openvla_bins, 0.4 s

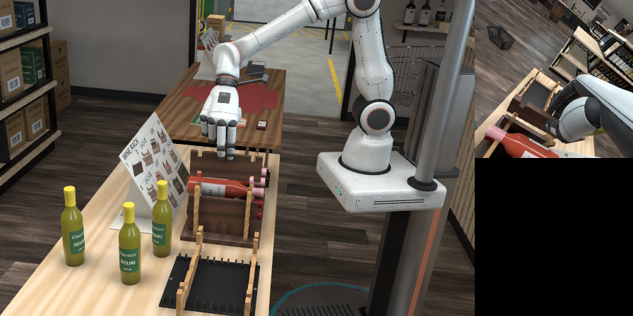R -31 -15 1486, -6 91 41, -11 40 -91, 6, tips 21 53 175, 32 79 178, 9 80 176, -14 60 80, -31 60 72. Base. Camera 897, 6 -91 -41

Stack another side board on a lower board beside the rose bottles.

127 134 130 128 128 128 0 128 128 128 128 128 128 128 128 128 128 128 128 128 128 128 128 128 128
